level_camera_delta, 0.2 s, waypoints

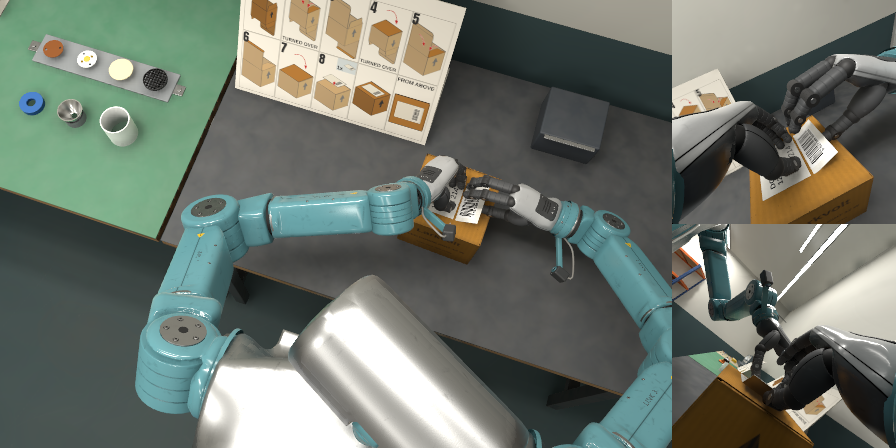R 242 1115 422, -80 50 32, -46 -87 20, 43, tips 15 13 124, 21 71 125, 4 71 125. L 207 1139 441, 40 92 -3, -36 13 -93, 25, tips 16 -27 124, 21 -68 125, 4 -68 125. Base. Camera 2102, 0 95 32, 100 0 0

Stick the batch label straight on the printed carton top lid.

R516498494500500500496t502505500i500500500m500500500 L500506500500500500502t498503501i500500500m500500500 B500500500
